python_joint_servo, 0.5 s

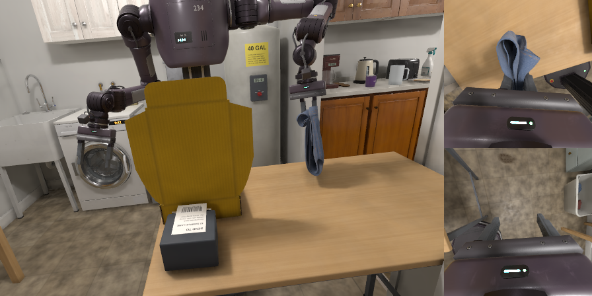R joints -29 -3 20 123 2 -74 -17, 343 -384 128, 28 -24 -93, -9 -97 22, 81. L joints 95 85 -116 122 -63 -19 93, 384 363 208, 20 3 -98, -47 -87 -13, 20. Torso joints 883. Base. Camera 1169 -1 436, -93 7 -35, 10 99 -8
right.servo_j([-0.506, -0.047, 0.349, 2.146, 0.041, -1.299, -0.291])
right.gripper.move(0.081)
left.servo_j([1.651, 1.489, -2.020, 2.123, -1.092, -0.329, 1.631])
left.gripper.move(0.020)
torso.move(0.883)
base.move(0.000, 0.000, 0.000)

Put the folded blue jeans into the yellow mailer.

right.servo_j([-0.506, -0.048, 0.350, 2.146, 0.040, -1.298, -0.292])
left.servo_j([1.652, 1.490, -2.019, 2.125, -1.094, -0.328, 1.625])
left.gripper.move(0.012)
